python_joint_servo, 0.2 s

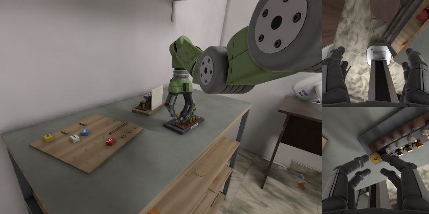R joints 70 -26 77 50 127 138 -153, 202 -534 74, -6 11 -99, -86 -51 0, 25, tips 18 -21 147, 18 20 146, -18 19 146, -18 -19 146. L joints -18 -22 84 56 105 165 -148, 452 79 190, 0 0 -100, 0 -100 0, 126, tips 18 74 147, 18 -74 147, -18 -74 147, -18 74 147. Torso joints 805. Base. Camera 190 102 357, 13 -92 -37, -99 -16 6
right.servo_j([1.214, -0.451, 1.345, 0.868, 2.210, 2.405, -2.662])
right.gripper.move(0.025)
right.move_thumb(0.018, -0.021, 0.147)
right.move_index(0.018, 0.020, 0.146)
right.move_middle(-0.018, 0.019, 0.146)
right.move_ring(-0.018, -0.019, 0.146)
left.servo_j([-0.308, -0.381, 1.474, 0.971, 1.828, 2.880, -2.576])
left.gripper.move(0.126)
left.move_thumb(0.018, 0.074, 0.147)
left.move_index(0.018, -0.074, 0.147)
left.move_middle(-0.018, -0.074, 0.147)
left.move_ring(-0.018, 0.074, 0.147)
torso.move(0.805)
base.move(0.000, 0.000, 0.000)

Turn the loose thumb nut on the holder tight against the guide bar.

right.servo_j([1.214, -0.450, 1.343, 0.870, 2.210, 2.405, -2.656])
right.gripper.move(0.022)
right.move_thumb(0.018, -0.018, 0.147)
right.move_index(0.018, 0.018, 0.146)
right.move_middle(-0.018, 0.018, 0.146)
right.move_ring(-0.018, -0.018, 0.146)
